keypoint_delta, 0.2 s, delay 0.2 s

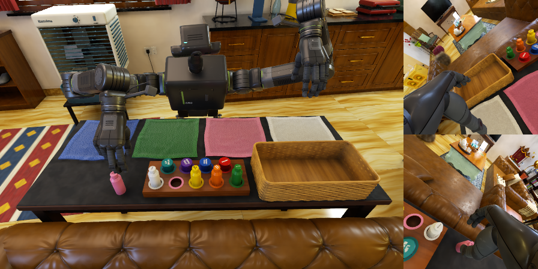R -223 428 411, 0 100 0, 0 0 -100, 48, tips 15 15 125, 24 78 126, 7 78 125, -10 40 66, -22 39 60. L 312 313 625, 0 100 0, -1 0 100, 96, tips 15 12 123, 21 -106 124, 4 -106 125, -13 -107 122, -28 -104 102. Base. Camera 572, -1 64 77, 100 2 0

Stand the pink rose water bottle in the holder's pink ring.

R451546498499499506499499497t500500500i500500500r500500500l500500500 L499500500 B500500500
